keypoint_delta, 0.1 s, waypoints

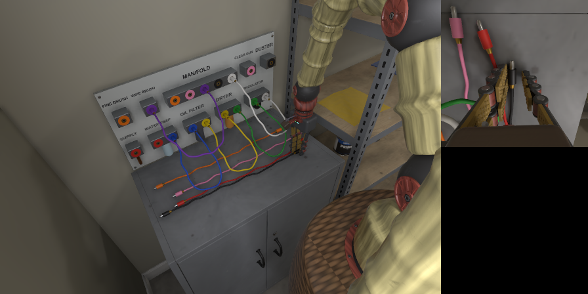R 232 756 754, 0 100 0, 53 0 -85, 23. Base. Camera 781, -8 68 73, 99 11 0

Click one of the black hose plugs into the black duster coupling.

R490502486512499509507501516 B500500500
